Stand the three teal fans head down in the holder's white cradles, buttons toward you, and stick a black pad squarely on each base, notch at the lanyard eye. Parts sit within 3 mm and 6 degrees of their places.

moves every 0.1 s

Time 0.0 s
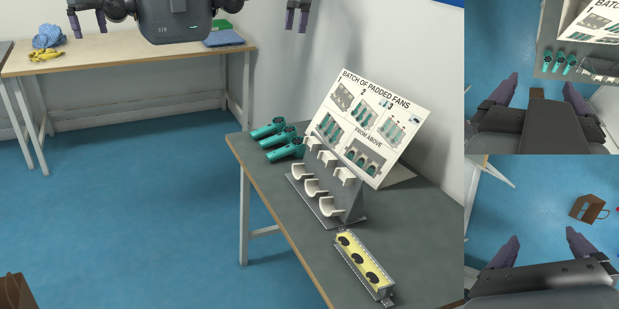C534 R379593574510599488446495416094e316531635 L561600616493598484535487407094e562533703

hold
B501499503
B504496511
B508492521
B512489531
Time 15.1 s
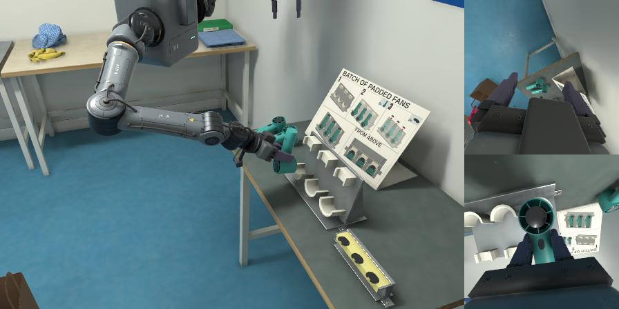C534 R549669502582550529467500594038e418616471 L560600670508598484593487467094e494533727

R514503504
R519504506
R522505508
R521506508
R518506506
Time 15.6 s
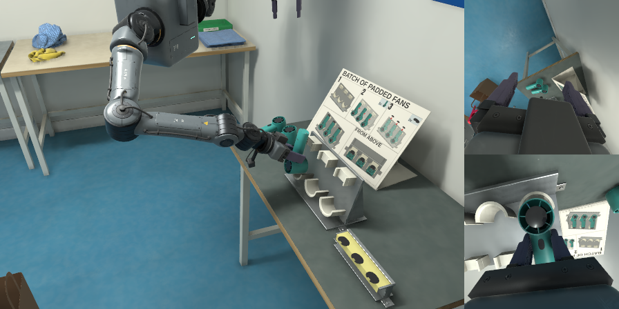C534 R559672506582550529467500594038e428623475 L560600670508598484593487467094e494533727

R515507504
R510508503
R506509502
R502508501
R500507500500500500524
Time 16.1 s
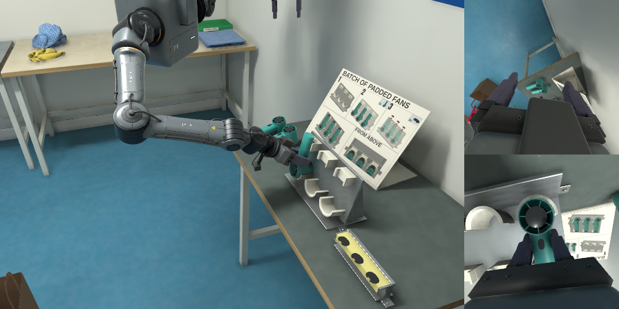C534 R563677507582550529467500594038e433627477 L560600670508598484593487467094e494533727

hold
hold
hold
hold
hold
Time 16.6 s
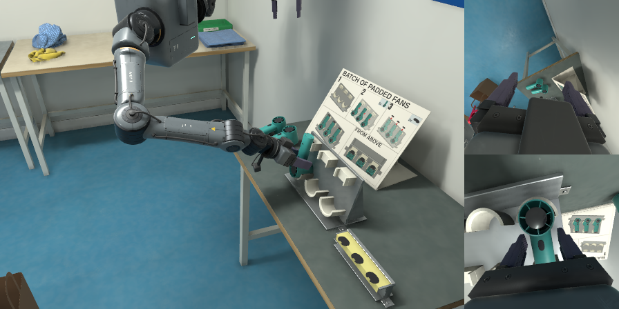C534 R563677507582550529467500594062e433627477 L560600670508598484593487467094e494533727

hold
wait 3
R496498499
R491495497
R484491495e485488492
R476488495498499499500e479482489
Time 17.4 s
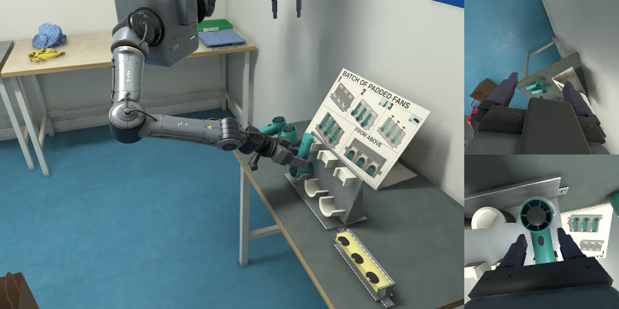C534 R559675506582550528467500594062e429624475 L560600670508598484593487467094e494533727

R469485499490494498500
R466485506481488497500
R471489515472482496500
R479494523465477495500
R486497527462474494500
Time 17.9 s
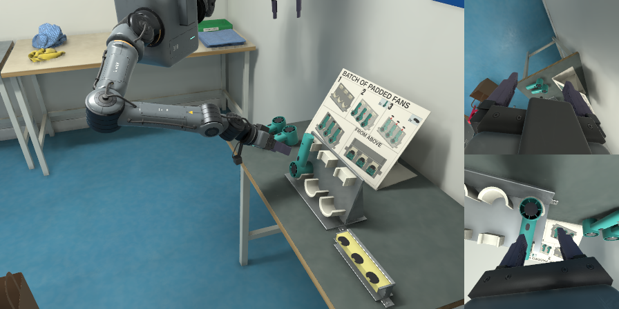C534 R543668511578556527446540574062e418613470 L560600670508598484593487467094e494533727

R490500528462473494500
R493501528462473495500
R495502529463472495500
R497502529464470495500
R497503529464469496500
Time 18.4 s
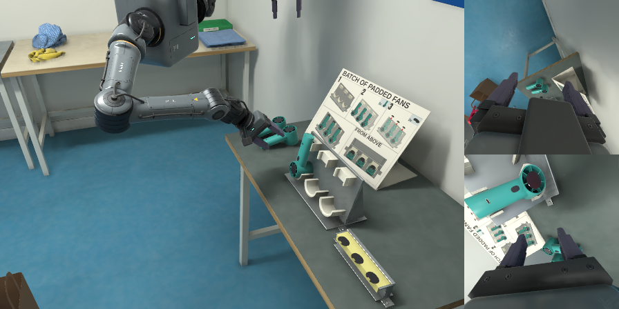C534 R539669527572566524433574495062e425614471 L560600670508598484593487467094e494533727

R498504529465469497500
R499505529466468497500
R500505529467467497500
R501505528468466497500e535500507
R501506528468465498500
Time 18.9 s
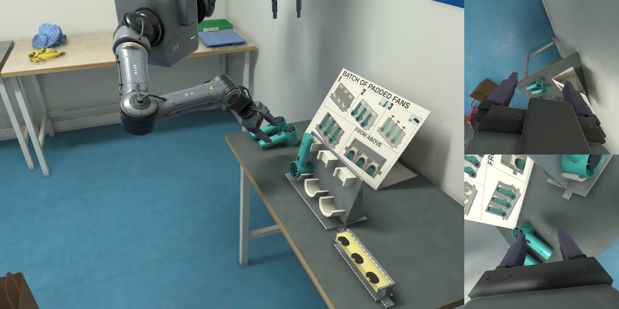C534 R538672543563575520469548418062e442617474 L560600670508598484593487467094e494533727

R502507528469466498500
R503508529473467499500
R504508530476470499500
R505508527483478499500
R505508524490487500500
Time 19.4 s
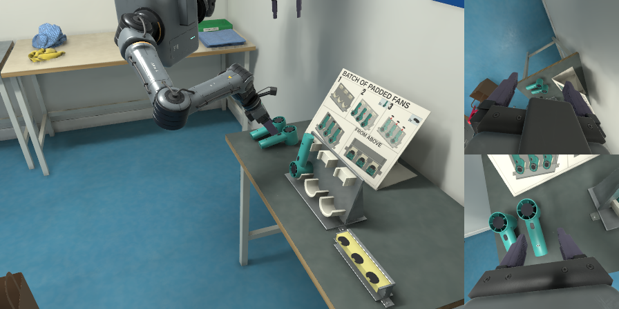C534 R540676558556581516524502403062e462618483 L560600670508598484593487467094e494533727

R504507517495494501500
R503505511
R502503505500500500500
hold
hold
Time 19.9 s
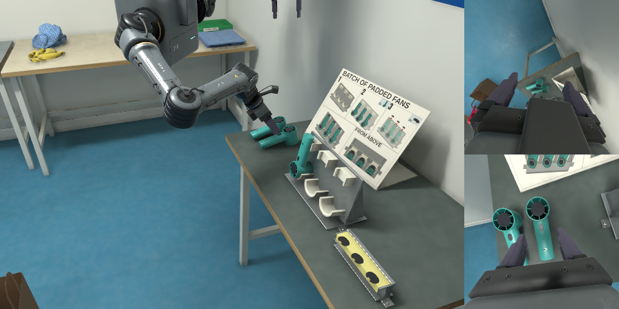C534 R541678564554583515529498404062e467619487 L560600670508598484593487467094e494533727

hold
R502503501
R505508502
R510516503499500500500
R514521504
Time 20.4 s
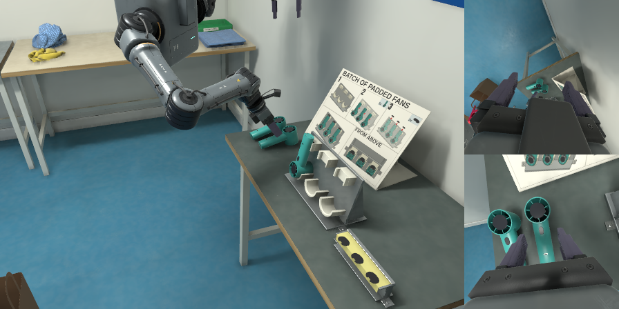C534 R545684565554583514529497404062e468621489 L560600670508598484593487467094e494533727

R516524504
R515523504
R511517503
R506510501499500500463
R503505500
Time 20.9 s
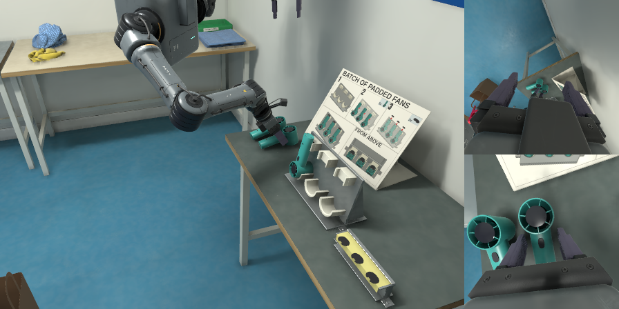C534 R551693566554583514529497404062e470625493 L560600670508598484593487467094e494533727

hold
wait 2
R500500500
hold
hold
R499496499
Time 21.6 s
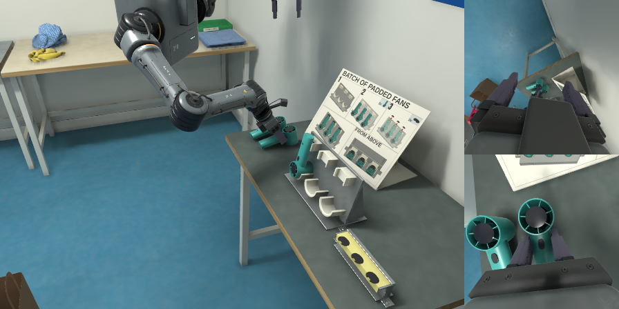C534 R551693567554583514529496404038e471626493 L560600670508598484593487467094e494533727

R497490496
R494482489501500500500
R491477482502502500500
R488474473507509500500
R486473468513517500500
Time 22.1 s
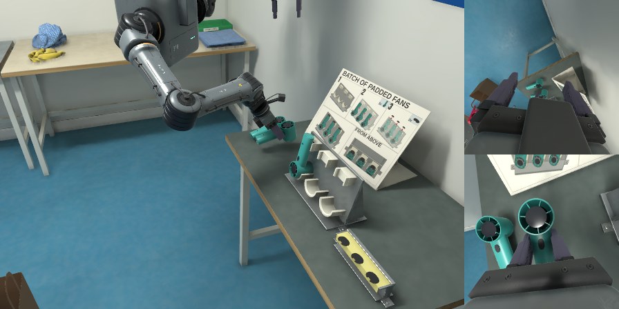C534 R547683559555582515523502403038e465621486 L560600670508598484593487467094e494533727

R486477467521526501500
R488480468526532501500
R490483470528534501500
R491484470529534501500e460492484
R492485470531533502500e460489485
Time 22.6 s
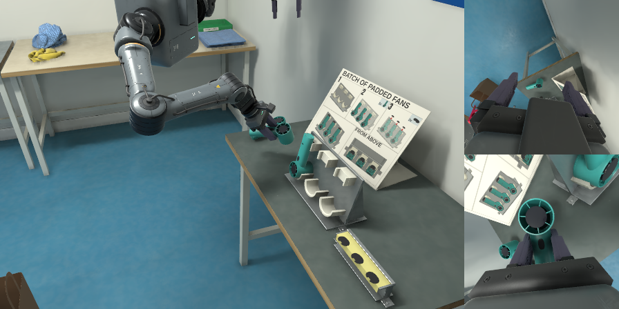C534 R541672541563576518466547418038e443618475 L560600670508598484593487467094e494533727

R492486469532532502500e460488488
R494488468532531502500
R495488467532530502500
R497490467533530503500
R498491466534529504500
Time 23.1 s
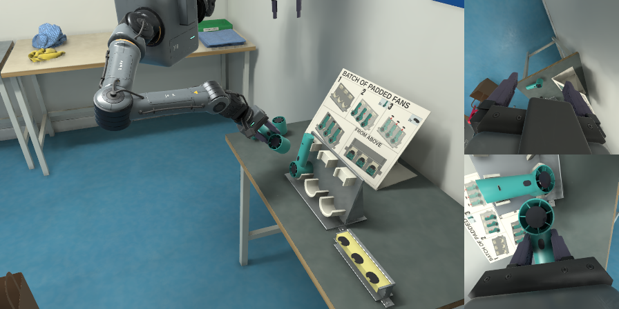C534 R538665523571567523433574491038e423611469 L560600670508598484593487467094e494533727

R500493465535528504500
R503494465535528504500
R506496466536527505500
R508498466536525505500
R511500465536524505500
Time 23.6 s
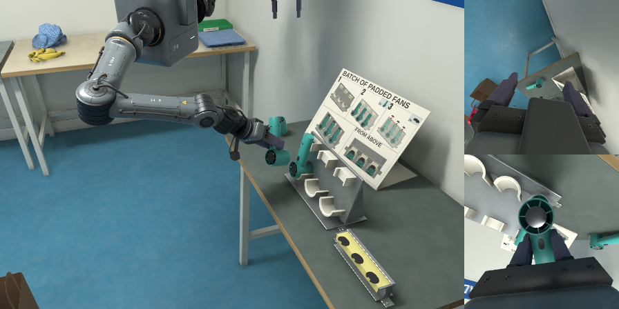C534 R540663504577557527443544569038e414607469 L560600670508598484593487467094e494533727

R514503464536523505500
R519506462530519504500
R523508461521513503500
R524509466511507502500e523511502
R521508474
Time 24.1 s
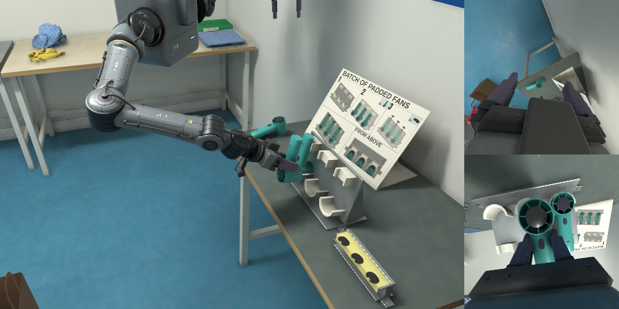C534 R551667484582550529466500594038e421613470 L560600670508598484593487467094e494533727

R515507484
R509506492
R504503497
hold
hold
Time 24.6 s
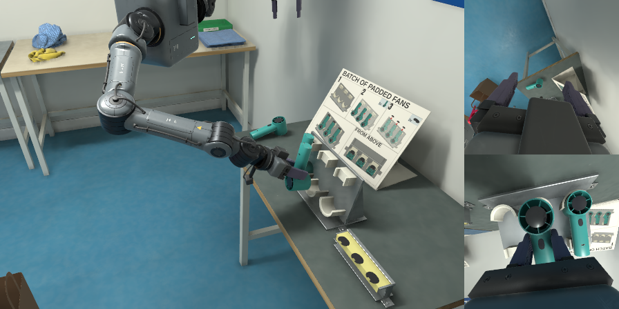C534 R556669479582550529467500594038e426615471 L560600670508598484593487467094e494533727

R503500501
R508501502
R514503504
R519504506500501499500
R521505507
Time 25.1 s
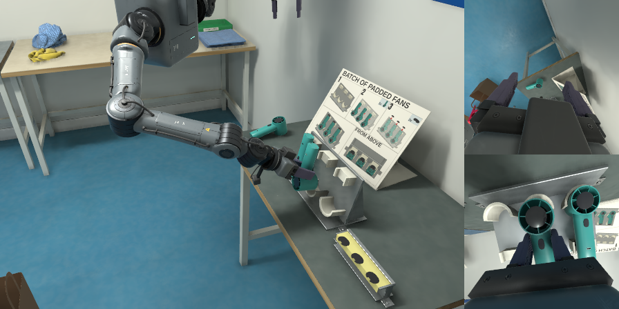C534 R563671481582550528467500595038e431618473 L560600670508598484593487467094e494533727

R521506507
R519506506
R515507505
R509508503
R505509502
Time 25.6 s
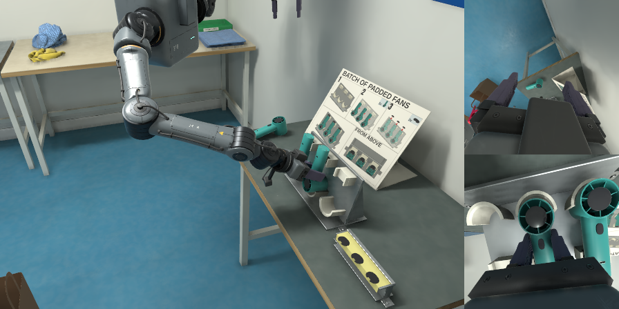C534 R571675484582550528467500595038e440622476 L560600670508598484593487467094e494533727

R502508501
R501506500500500500524
R501503500
hold
hold
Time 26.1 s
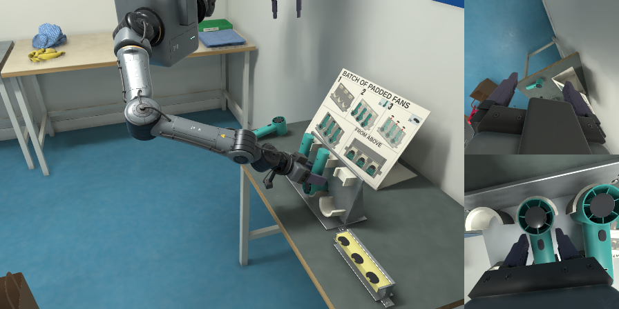C534 R571677485582550528467500594062e441623477 L560600670508598484593487467094e494533727

hold
R499500499
hold
hold
hold
R496498499
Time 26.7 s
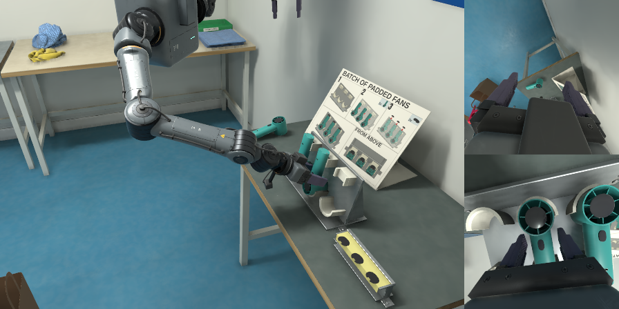C534 R571677484582550528467500595062e441623477 L560600670508598484593487467094e494533727

R491495497
R483491496
R475487497
R466486504497498500500
R461486515493495499500
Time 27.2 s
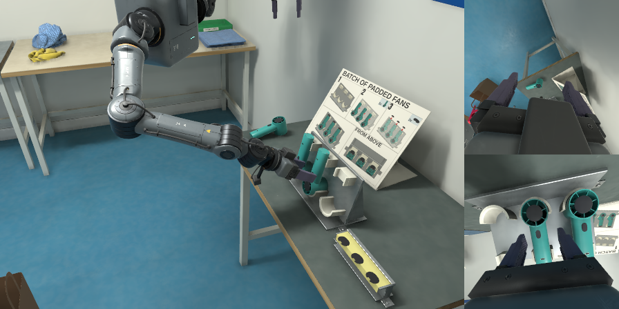C534 R560671484582550528467502594062e429619473 L560600670508598484593487467094e494533727

R464491530482488497500
R472496541471482495500
R480500545465477495500
R485502544463474494500
R489504542462472494500
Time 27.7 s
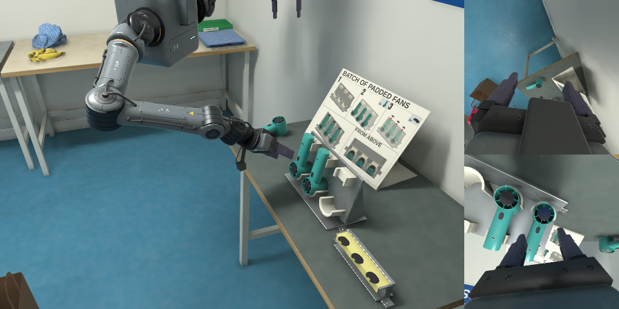C534 R545669504577557527441551562062e419612470 L560600670508598484593487467094e494533727

R490505542462471495500
R492505543463470495500e515502500
R493505543464469495500e519503501
R493505543465469495500
R493505543465468495500
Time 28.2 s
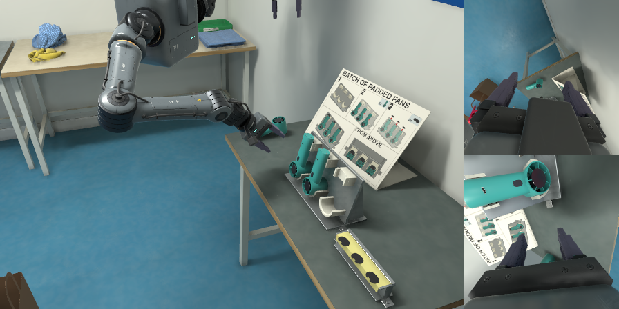C534 R539672528569568525437574476062e427614471 L560600670508598484593487467094e494533727

R494505544466467495500
R495505543467466496500
R495506543468465497500
R496506543469465497500
R496505544470464496500
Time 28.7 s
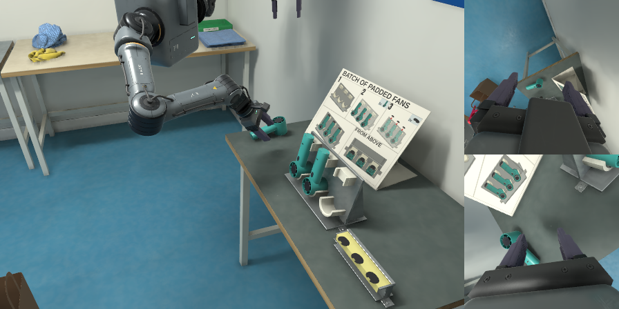C534 R536675552560577522483539409062e447619477 L560600670508598484593487467094e494533727

R495505544471464497500e550500520
R495505543476469498500e550498524
R497504542482476499500
R497503537489485499500
R497502531494492500500
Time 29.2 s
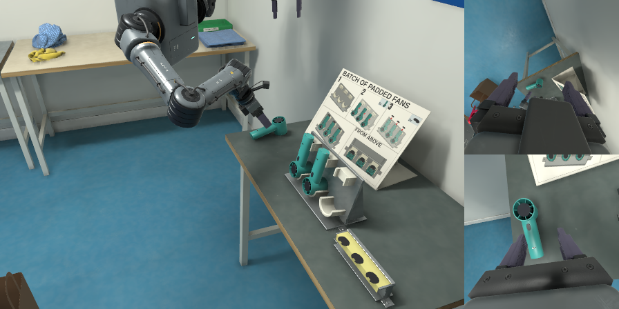C534 R534677575554582519535499406062e471620490 L560600670508598484593487467094e494533727

R498502521
R500501513
R499501506500500500500
hold
hold
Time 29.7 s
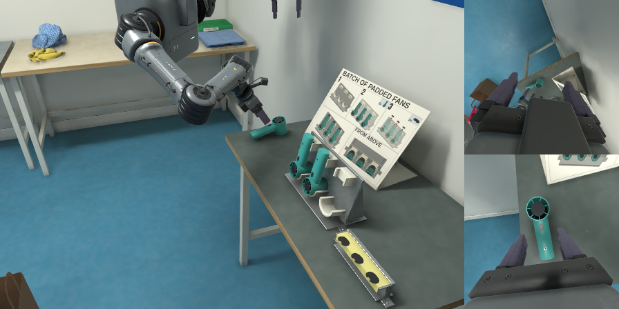C534 R533678582553583519537497407062e477621496 L560600670508598484593487467094e494533727

hold
R503504501
R506509502
R510515503
R513521505500499501500
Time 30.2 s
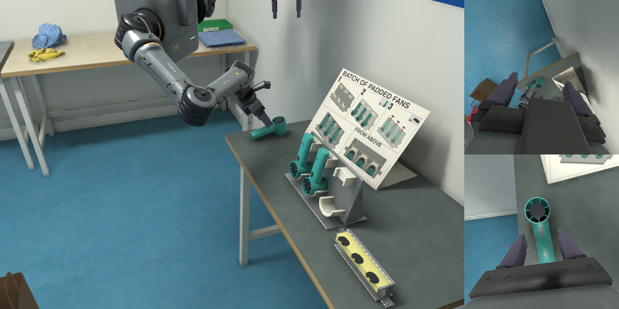C534 R536683583553583519537497407062e476623497 L560600670508598484593487467094e494533727

R515524506
R515523505
R510517503
R506510502501500499463
R503505501
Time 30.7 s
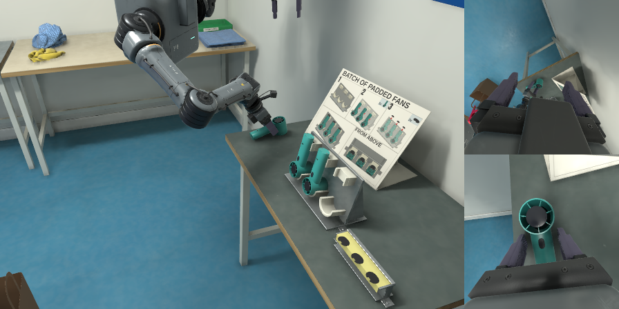C534 R542693585552583520538498408062e477627500 L560600670508598484593487467094e494533727

R501502500500500500500
hold
hold
hold
hold
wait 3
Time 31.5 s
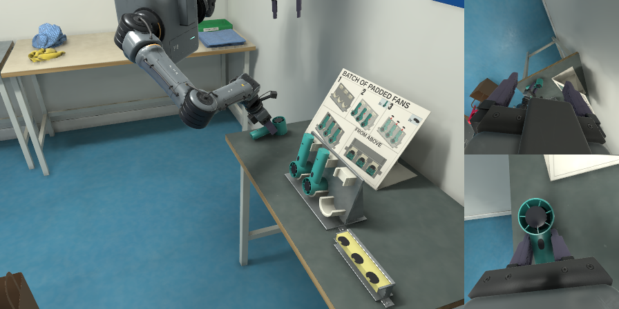C534 R542693585552583520538498408038e477627500 L560600670508598484593487467094e494533727

R499495499
R497489496
R496482488
R493478479500501500500
R491474468503504500500
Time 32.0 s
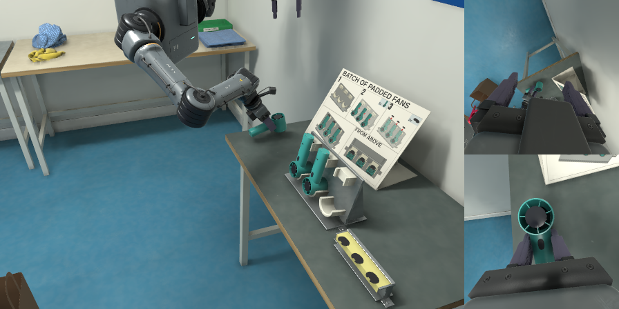C534 R540686580553583519537498407038e475624496 L560600670508598484593487467094e494533727

R490473458507509501500
R491475451513519502500
R492477450520527502500
R494481452525532502500
R495483454527535503500
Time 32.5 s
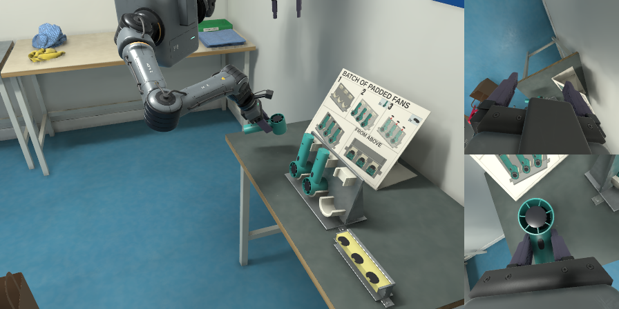C534 R536673554558579522498528404038e452617477 L560600670508598483593487467094e494533727

R497485454529535503500
R499486454530534503500e452484484
R500487453530533504500e456482486
R501488452531532504500e460484491
R502491452532531504500e464485494
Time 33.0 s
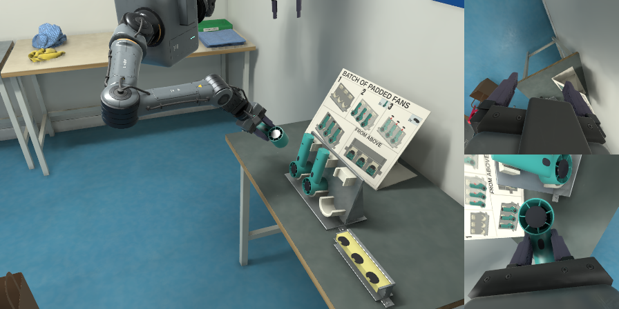C534 R535665528566571524444569454038e427609469 L560601670508598484593487467094e494533727

R504492452532531504500e471485496
R506494452533530504500
R508495452534529504500
R509496452535529505500
R511497452535528505500
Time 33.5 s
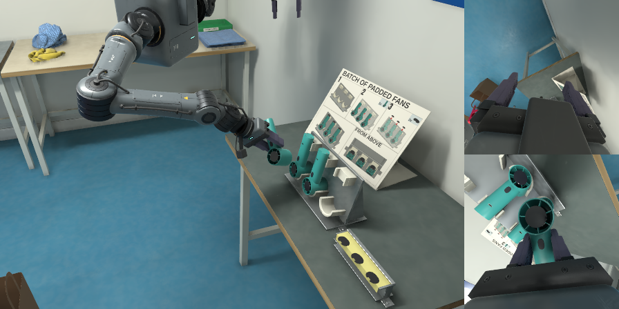C534 R539662502575561527434564538038e415603468 L560600670508598484593487467094e494533727

R514499453535527505500
R516501454536525506500
R520503452535523505500
R523505451531521505500
R526508452522514504500
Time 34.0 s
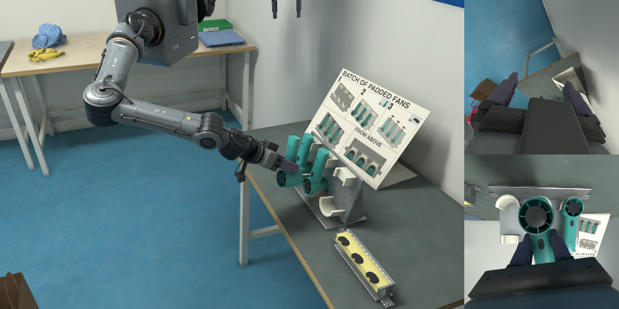C534 R550663475581552528460512591038e421609469 L560600670508598484593487467094e494533727

R528509456513508502500
R526509464506504501500
R521509473501502500500
R515507483
R510504491
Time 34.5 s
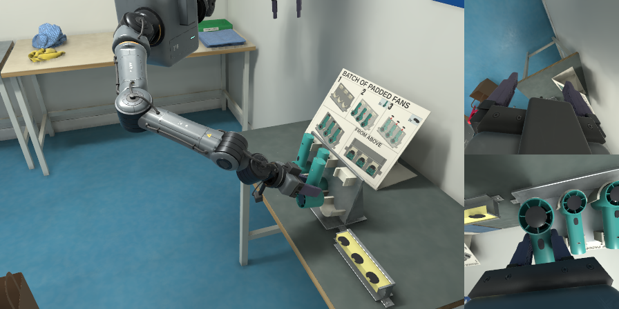C534 R562668458582549529467500595038e439614472 L560600670508598484593487467094e494533727

R505502495
hold
hold
R499500500
R500500500
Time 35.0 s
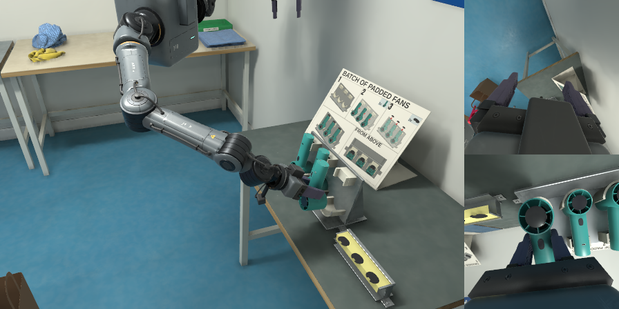C534 R564669457582550528468500595038e441614473 L560600670508598484593487467094e494533727

R503500501
R507501502
R514503504
R520504507500499500500
R522505508
